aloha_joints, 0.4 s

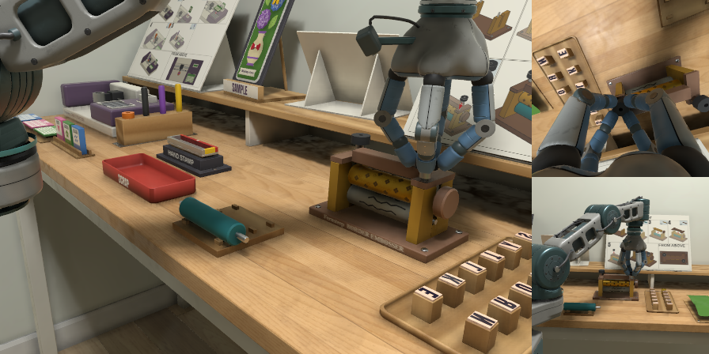R joints 35 6 55 35 -52 90 -10, 607 -372 123, 0 0 -100, 93 37 0, 20, tips 0 -20 155, 21 0 156, 0 19 156, -18 0 155. Torso joints 517. Base. Camera 87 -639 280, 65 69 -32, 73 -69 1
[0.614, 0.098, 0.956, 0.619, -0.916, 1.569, -0.180, 0.13, 0.000, -0.020, 0.155, 0.021, 0.000, 0.156, 0.000, 0.019, 0.156, -0.018, 0.000, 0.155, 0.517, 0.000, 0.000, 0.000]

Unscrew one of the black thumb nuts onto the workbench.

[0.663, 0.030, 0.957, 0.613, -0.969, 1.572, -1.020, 0.03, 0.000, -0.011, 0.151, 0.001, 0.000, 0.146, 0.000, 0.002, 0.146, -0.001, 0.000, 0.145, 0.517, 0.000, 0.000, 0.000]
